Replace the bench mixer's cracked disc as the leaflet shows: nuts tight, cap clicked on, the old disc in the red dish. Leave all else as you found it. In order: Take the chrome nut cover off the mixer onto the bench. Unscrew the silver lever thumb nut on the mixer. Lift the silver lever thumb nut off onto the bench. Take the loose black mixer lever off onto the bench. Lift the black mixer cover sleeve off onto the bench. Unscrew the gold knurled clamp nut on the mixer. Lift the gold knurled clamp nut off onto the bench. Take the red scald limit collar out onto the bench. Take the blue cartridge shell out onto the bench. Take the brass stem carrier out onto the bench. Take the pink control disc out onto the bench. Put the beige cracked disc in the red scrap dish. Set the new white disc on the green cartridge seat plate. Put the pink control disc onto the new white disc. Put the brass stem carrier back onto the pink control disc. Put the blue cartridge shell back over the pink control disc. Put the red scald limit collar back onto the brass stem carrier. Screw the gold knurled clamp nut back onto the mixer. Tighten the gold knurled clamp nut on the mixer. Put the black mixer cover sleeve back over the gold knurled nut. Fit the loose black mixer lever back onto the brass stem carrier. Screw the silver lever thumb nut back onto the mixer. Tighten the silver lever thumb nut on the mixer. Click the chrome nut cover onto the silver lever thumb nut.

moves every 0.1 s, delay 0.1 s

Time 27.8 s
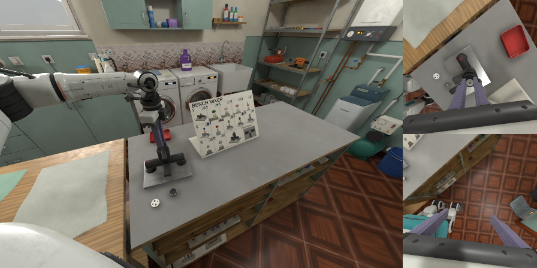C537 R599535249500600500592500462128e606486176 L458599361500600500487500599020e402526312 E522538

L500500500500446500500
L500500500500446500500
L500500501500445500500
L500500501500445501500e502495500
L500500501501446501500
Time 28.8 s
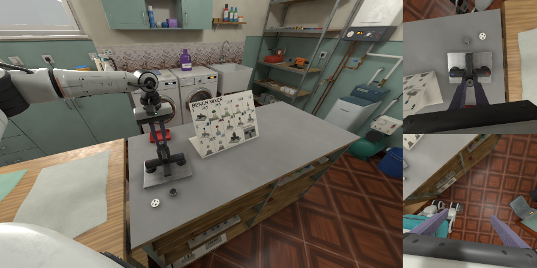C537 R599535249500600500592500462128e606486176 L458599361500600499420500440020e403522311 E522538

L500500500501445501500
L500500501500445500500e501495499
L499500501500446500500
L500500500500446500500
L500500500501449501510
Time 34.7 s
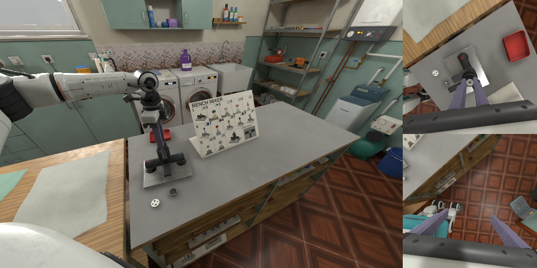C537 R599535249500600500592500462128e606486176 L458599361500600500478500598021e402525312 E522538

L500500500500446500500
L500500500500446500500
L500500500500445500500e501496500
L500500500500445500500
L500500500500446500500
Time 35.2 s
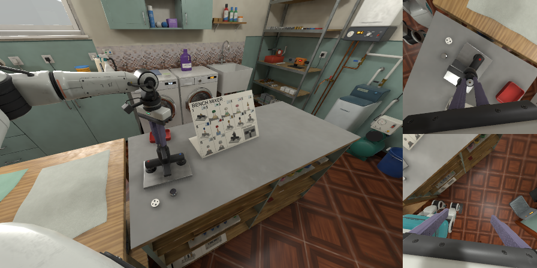C537 R599535248500600500592500462128e606486176 L458599361500600500405500530021e402524311 E522538

L500500500500446500500
L500500500500445500500e501495499
L500500500500445500500
L500500500500446500500
L500500500500446500500
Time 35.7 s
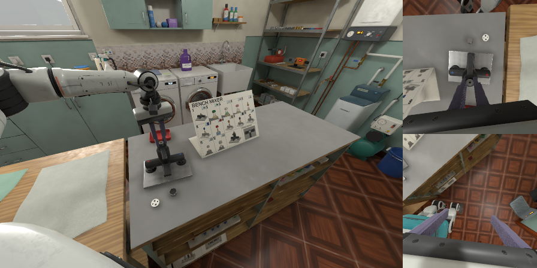C537 R599535249500600500592500462128e606486176 L458599361500600500426500433021e402522311 E522538

L500500500500445500500
L500500500500445500500e502494500
L500500500500446500500
L500500500500450501510
L500500500500469501500
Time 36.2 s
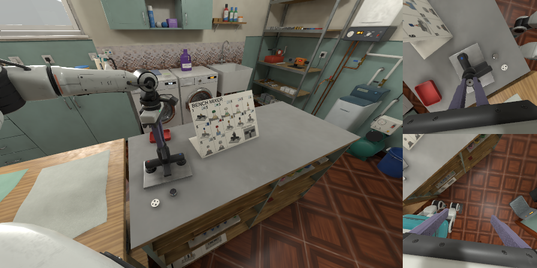C537 R599535248500600500592500462128e606486176 L458599361500600500519500402021e403520311 E522538

L500500500500489500500
hold
hold
hold
L500500500500523500500
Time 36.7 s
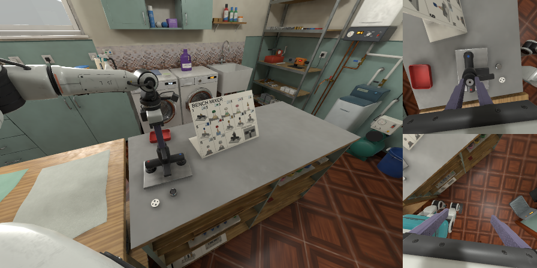C537 R599535248500600500592500462128e606486176 L458599361500600500537500407031e403520311 E522538

L500500500500546500500
L500501500500554500500e499503500
L500500500500554500500
L500500500500554500500
L500500500500555500500e500500500
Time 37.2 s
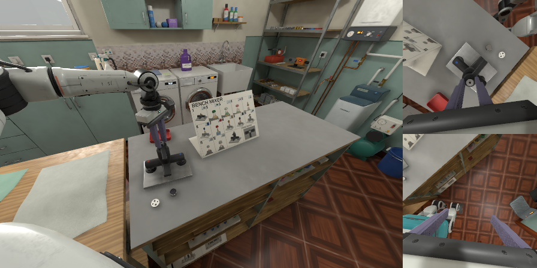C537 R599535249500600500592500462128e606486176 L458599361500600500445500417031e403522311 E522538

L500500501500555500500
L500499501500555500500
L499500500500554500500
L500500499500554500500
L500501500500555500500
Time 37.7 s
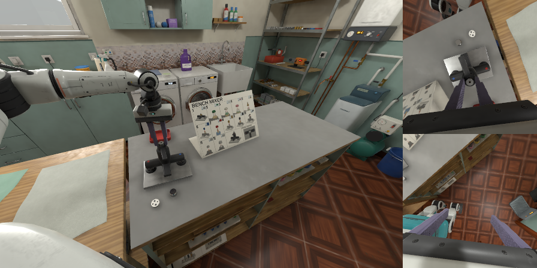C537 R599535248500600500592500462128e606486176 L458599361500600500400500506031e402524311 E522538

L500500501500555499500e500500500
L500500500499554500500
L500500500500554500500
L500500500500554500500
L500500500500555500500
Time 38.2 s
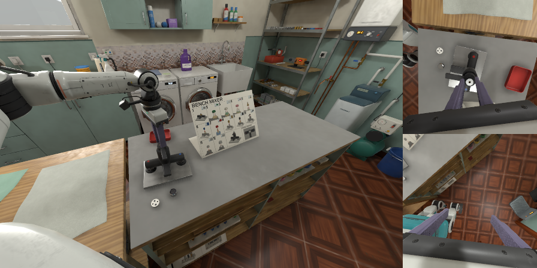C537 R599535249500600500592500462128e606486176 L458599361500600500454500589031e402525312 E522538

L500500500500555500500e500500500
L500500500500554500500
L500500500499554500500
L500500500499555500500
L500500500500555500500e500500500
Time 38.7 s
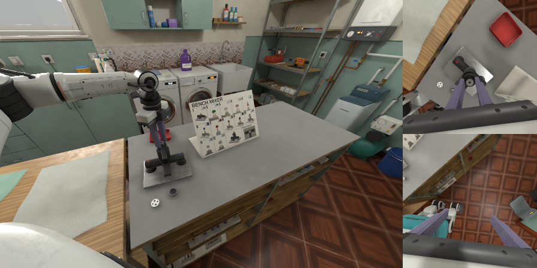C537 R599535248500600500592500462128e606486176 L458599361500600500554500584031e402526312 E522538

L500500500500554500500
L500500500500554500500
L500500500500555500500
L500500500500555500500
L500500500499550500500e500500500
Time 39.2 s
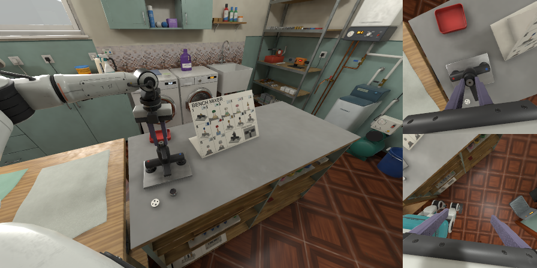C537 R599535249500600500592500462128e606486176 L458599361500600500600500496031e401528312 E522538

L500500500499531500500
L500500500500511500500
hold
L500500500500500500469
hold
hold
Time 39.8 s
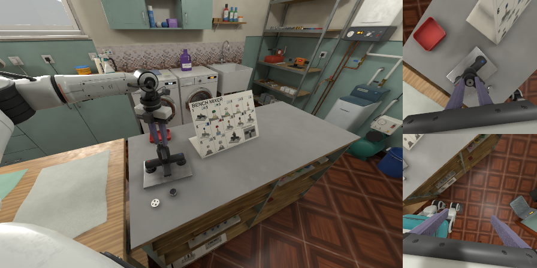C537 R599535248500600500592500462128e606486176 L458599361500600500595500468031e402528312 E522538

hold
hold
hold
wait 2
L500500500500477500500
L500500500500453500500
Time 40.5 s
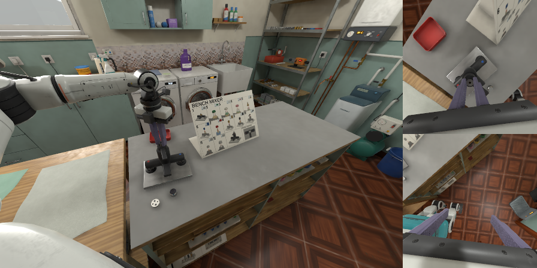C537 R599535248500600500592500462128e606486176 L458599361500600500596500473020e402528312 E522538

L500500500500446500500e500496499
L500500500500446500500
L500500500500445500500
L500500500500445500500
L500500500500446500500
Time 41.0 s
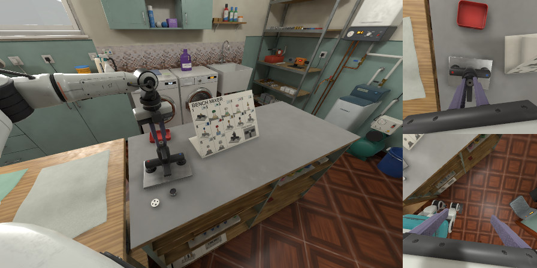C537 R599534249500600500592500462128e606486176 L458599361500600500573500568020e402527312 E522538

L500500500500446500500e501495500
L500500500500445500500
L500500500500445500500
L500500500500446501500
L500500500500446501500
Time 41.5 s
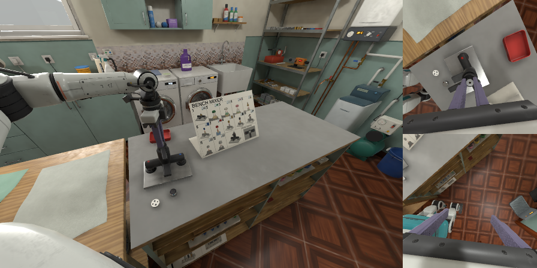C537 R599535248500600500592500462128e606486176 L458599361500600500478500598020e402526312 E522538

L500500500500445500500e500496499
L500500500501445500500
L500500500501446501500
L500500501500446500500e502495500
L500500501500445500500
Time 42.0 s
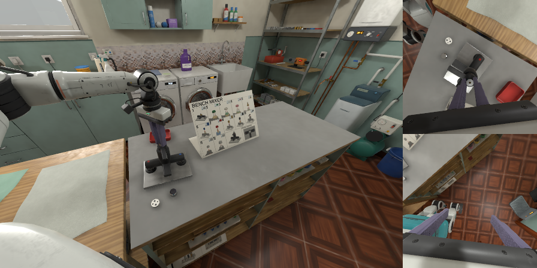C537 R599535249500600500592500462128e606486176 L458599361500600500405500531020e402524311 E522538

L500500501500445500500
L500500500500445500500
L500500500500445500500
L500500500500446501500e502495500
L500500500500446501500
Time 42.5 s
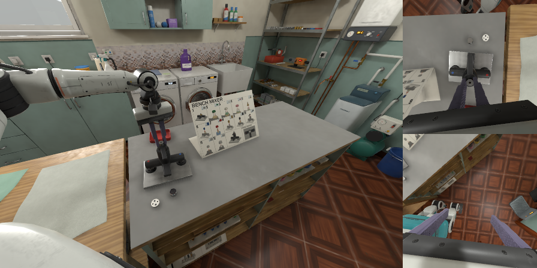C537 R599535249500600500592500462128e606486176 L458599361500600500426500433020e403522311 E522538

L500500500500445500500
L500500500500445500500
L500500500500446500500e502495500
L500500500500449500510
L500500500500468500500
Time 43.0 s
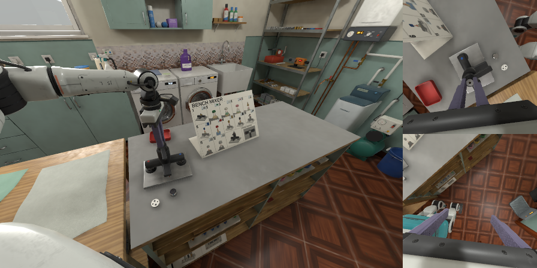C537 R599535248500600500592500462128e606486176 L458599361500600500519500402020e403520311 E522538

hold
hold
hold
hold
hold
hold
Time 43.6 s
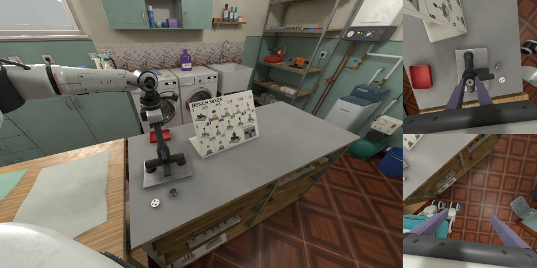C537 R599535248500600500592500462128e606486176 L458599361500600500537500407030e403520311 E522538

L500500500500523500500
L500500500500546500500
L499500500500554500500e500503501
L500500500500554500500
L500500500500554500500
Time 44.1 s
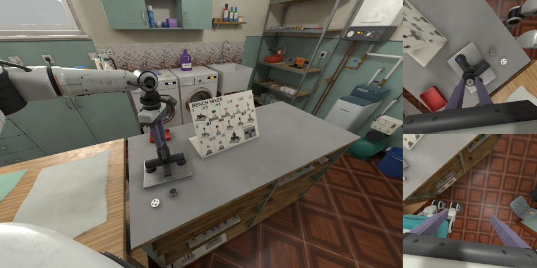C537 R599535248500600500592500462128e606486176 L458599361500600500463500407030e403522311 E522538

L500500500500554500500e500500500
L499500501500555500500
L500500500500555500500
L500500500500554500500
L500500500500554499500
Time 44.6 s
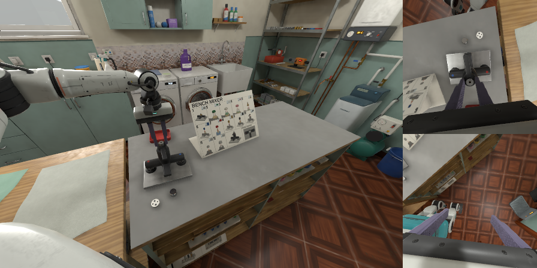C537 R599535248500600500592500462128e606486176 L458599361500600500401500485030e403523311 E522538

L500500500500555499500e499502500
L500500500500555500500
L500500500500554500500
L500500500500554500500
L500500500500555500500e500501500
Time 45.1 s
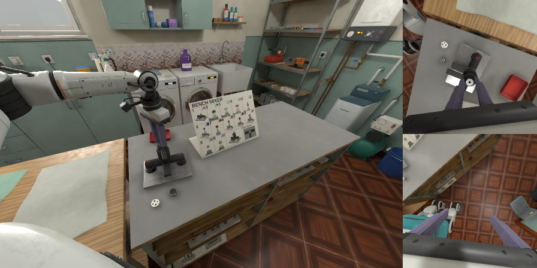C537 R599535248500600500592500462128e606486176 L458599361500600500437500578030e402525312 E522538

L500500500500555500500
L500500500500554500500
L500500500500554500500
L500500500499555500500e500500500
L500500500499555500500
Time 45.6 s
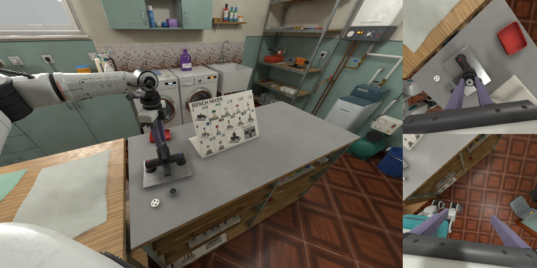C537 R599535249500600500592500462128e606486176 L458599361500600500535500594030e402526312 E522538

L500500500500554500500
L500501500500554500500
L500500500500555500500e500500500
L500500500500555500500
L500500500500554500500
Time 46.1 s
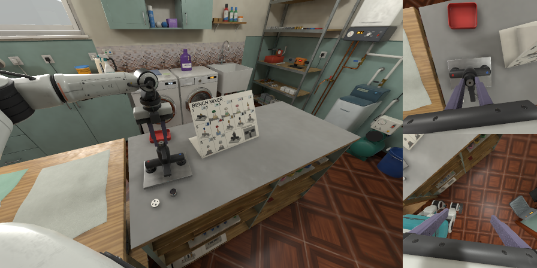C537 R599535248500600500592500462128e606486176 L458599361500600500599500516030e401527312 E522538

L499501500499550500500
L500500500500531500500
L500500500500511500500
hold
L500500500500500500469
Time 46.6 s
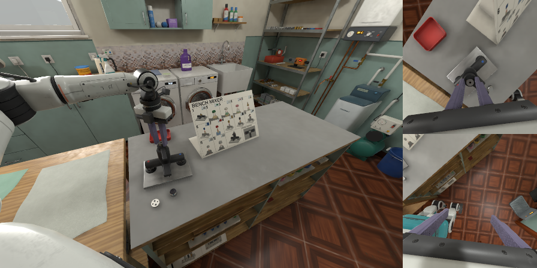C537 R599535249500600500592500462128e606486176 L458599361500600500595500468030e401528312 E522538

hold
hold
hold
hold
hold
L500499500500477500500e501496500
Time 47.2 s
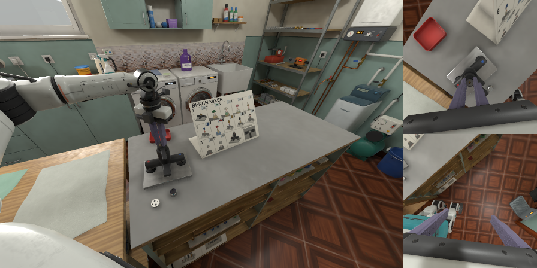C537 R599535249500600500592500462128e606486176 L458599361500600500595500468020e401528312 E522538

L500499500500453500500
L500499500500446500500
L500499500500446500500
L500499500500445500500e501496500
L500499500500445500500
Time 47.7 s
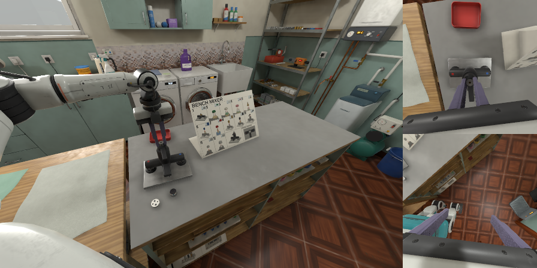C537 R599535248500600500592500462128e606486176 L458599361500600500580500561020e402527312 E522538

L500499501500446500500
L500499501500446500500
L500499500501445501500e502494500
L501499500501445501500
L500499500500446500500
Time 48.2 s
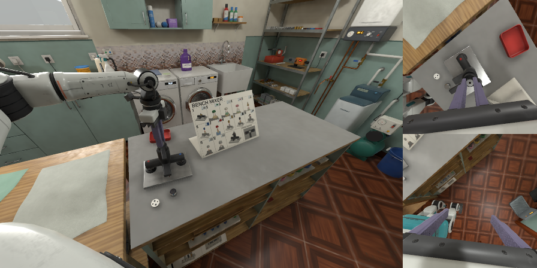C537 R599535249500600500592500462128e606486176 L458599361500600500488500599019e402525312 E522538

L500499501500446500500
L500499500501445500500
L500499500501445500500e500495499
L500499501501446500500
L500499501500446501500
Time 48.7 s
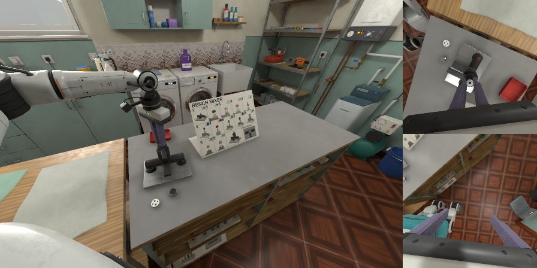C537 R599535249500600500592500462128e606486176 L458599361500600500408501540019e402524311 E522538

L500499501500445501500
L500499501501445500500
L499498501501445500500e499495498
L499498500501446501500
L500498500500446501500
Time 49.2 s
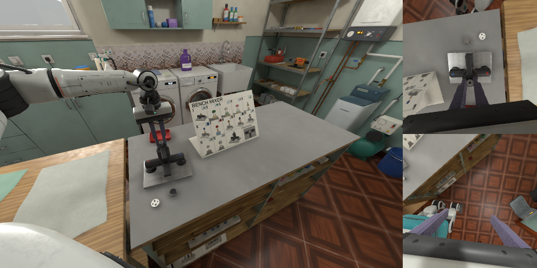C537 R599535248500600500592500462128e606486176 L458599361501600500419500441019e402523311 E522538

L500498500500445501500
L499498500500445501500e502495500
L499500500500446500500
L500501500500446500500
L500500500500449500500e502493499
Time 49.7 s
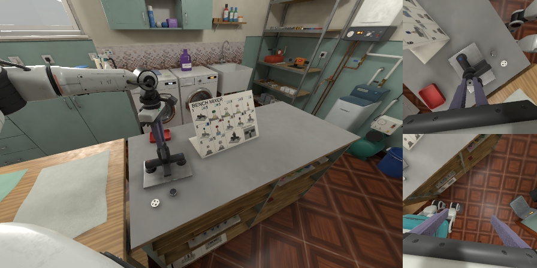C537 R599535249500600500592500462128e606486176 L458598361500600500510500400019e403521311 E522538

L500497500500468500500
L500495500
hold
hold
hold
L501495499500515500500
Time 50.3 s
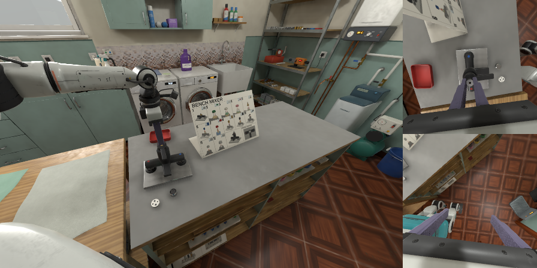C537 R599535248500600500592500462128e606486176 L458597361500600500537500407019e403519311 E522538

L502489498500532500500
L504488496500544500500
L507489493500551500500
L511492490500554500500
L514495487500555500500e503498501
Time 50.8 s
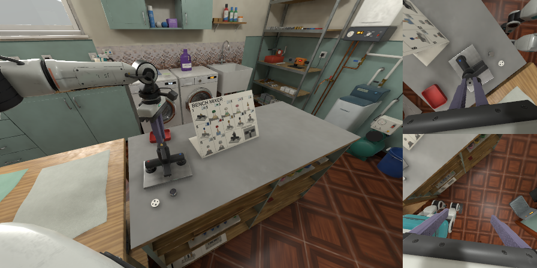C537 R599535248500600500592500462128e606486176 L461592359500600500466500406019e403519311 E522538

L518499484500555500500e505497502
L520502483500555500500e505499503
L519506483500555500500
L518508483500555499500
L518510483499555499500
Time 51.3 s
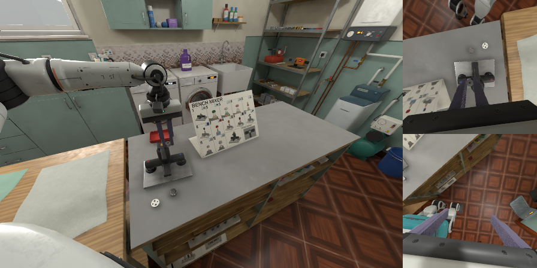C537 R599535248500600500592500462128e606486176 L470593350500600500401500484019e406520313 E522538

L518512484499555500500
L517514485500555500500e509503506
L516515486500554499500e508503505
L514517486500554499500e507506505
L514519487500555499500e509508506
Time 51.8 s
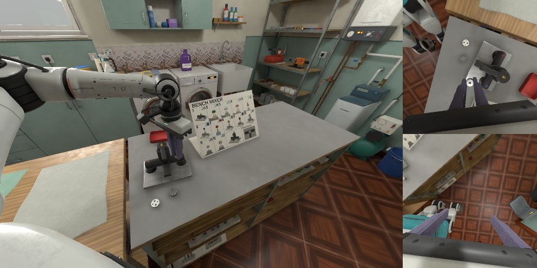C537 R599535249500600500592500462128e606486176 L480600341500600500437500577019e410523316 E522538

L513520489500555500500
L511521490500555500500
L509523491499555500500
L508524492499555499500e508510505
L507525494500554499500e506510504
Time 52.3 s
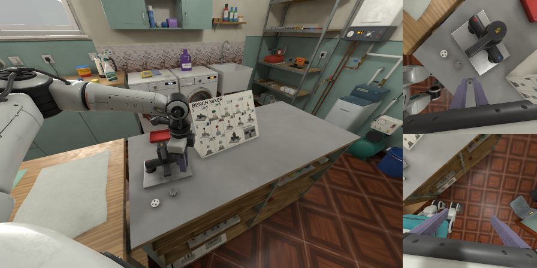C537 R599535248500600500592500462128e606486176 L486612335500600500536500593019e415528319 E522538

L505526495500553499500e507511504
L503529497500548500500
L501532499500539500500
L500536500500523500500
L500535500
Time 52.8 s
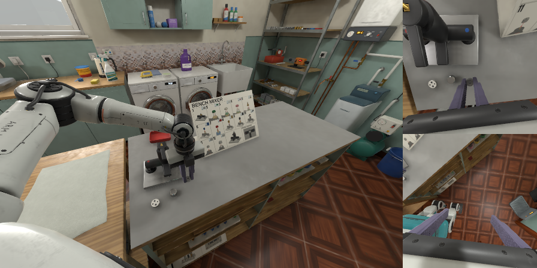C537 R599535248500600500592500462128e606486176 L488628334500600499594500534019e419536321 E522538

L500525500
L500514500501500500515
L500506500
hold
hold
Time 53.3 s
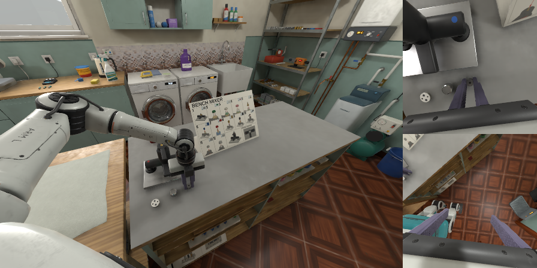C537 R599535249500600500592500462128e606486176 L488638334500600500595500530019e421540322 E522538

hold
hold
hold
hold
L500490500
L500479500
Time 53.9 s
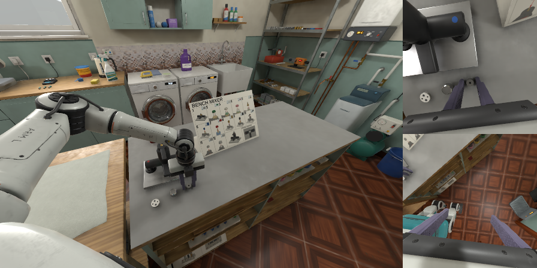C537 R599535248500600500592500462128e606486176 L488637334500600500595500531034e420539322 E522538

L500466500e493481497
L500456500500500500522
L500450500
L499449501
L493451506
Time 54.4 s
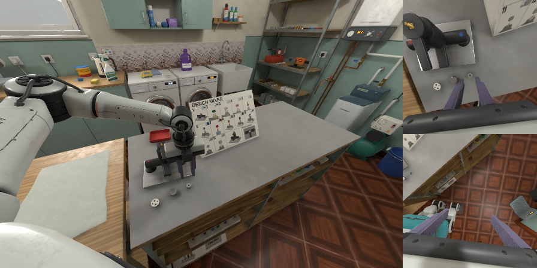C537 R599534249500600500592500462128e606486176 L488612334500600501595500531043e416528319 E522538

L487454512
L478461520e484486490
L471469526e483491490
L466481531e482498490
L463491534e484501491
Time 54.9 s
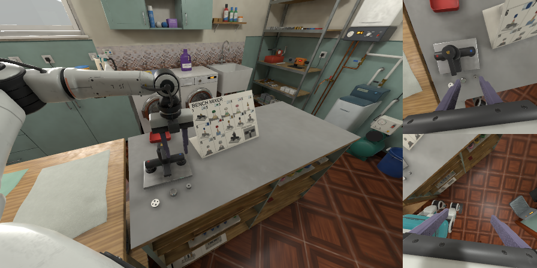C537 R599535248500600500592500462128e606486176 L475593346500600500595500531056e407523314 E522538

L463500535
L465508532
L473516524
L483519515
L493520507
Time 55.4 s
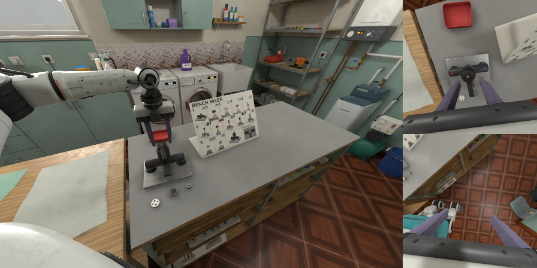C537 R599535248500600500592500462128e606486176 L459598360500600500595500531056e402527312 E522538

L498518502
L500511501
hold
hold
L500499499500500500476
hold
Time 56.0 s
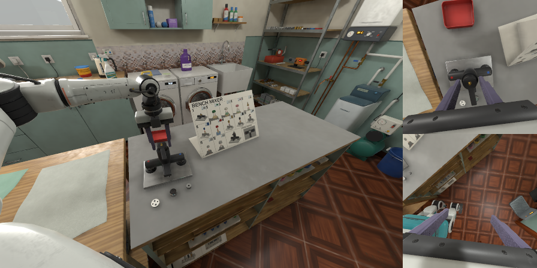C537 R599535248500600500592500462128e606486176 L458603361500600500595500531056e402529312 E522538

L500500500
hold
hold
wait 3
L500491500
L501482500
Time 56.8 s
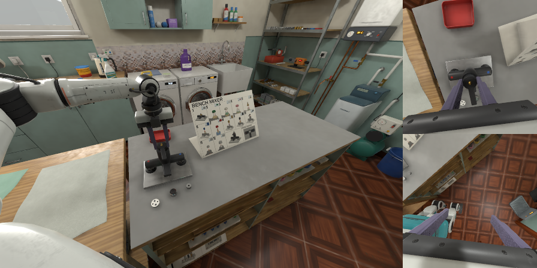C537 R599535248500600500592500462128e606486176 L458603361500600500595500531040e402528312 E522538

L502475500
L505473500
L515480500
L525491500e518491509
L535505500e525494513
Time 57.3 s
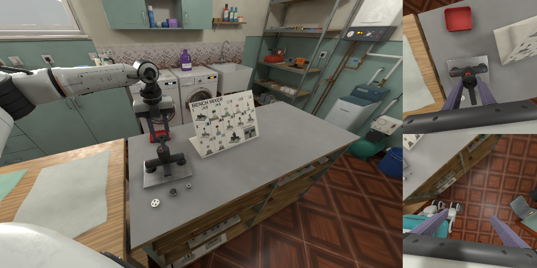C537 R599535249500600500592500462128e606486176 L463591361500600500595500531040e406524314 E522538

L541517500e529501515
L542526500e531506515
L541530500e532509514
L538532500e531510512
L536534500
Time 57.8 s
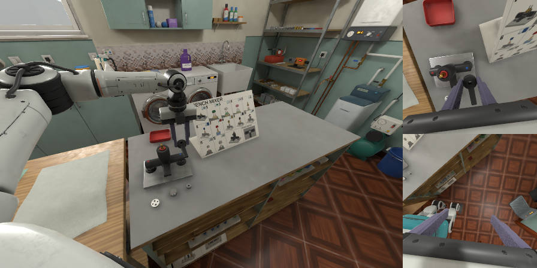C537 R599535248500600500592500462128e606486176 L485603360499600499595501531040e424527322 E522538

L534537500
L532539499
L528541500
L524542500
L516539500
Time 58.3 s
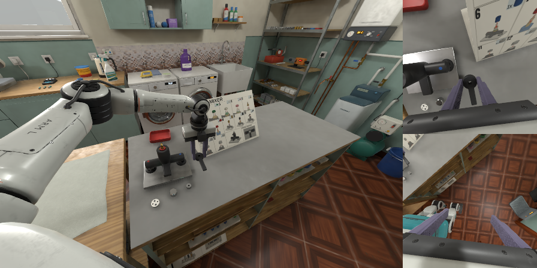C537 R599535248500600500592500462128e606486176 L502625360499600499595501531040e441538325 E522538

L508533500
L503523500
L501513500501500499516
L500506500
L500502500500500500500
